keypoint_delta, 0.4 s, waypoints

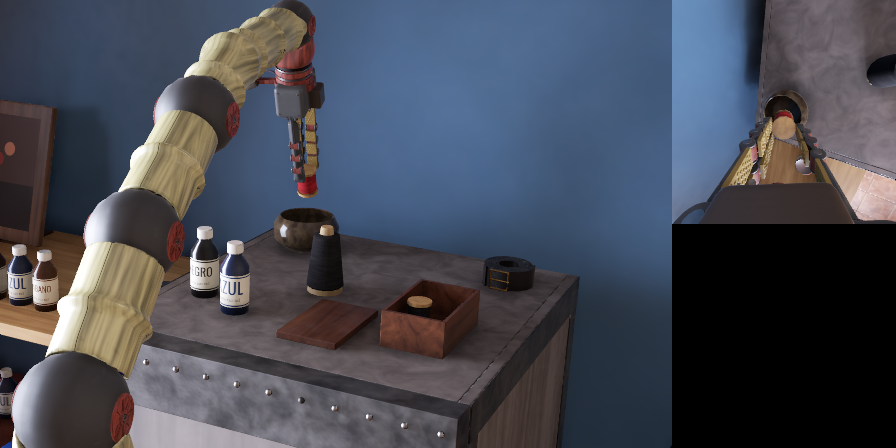R -42 480 1959, 9 94 33, -21 34 -91, 36. Camera 651, 1 29 96, 100 -4 0

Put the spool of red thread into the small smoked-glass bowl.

R503538516498501497500498506
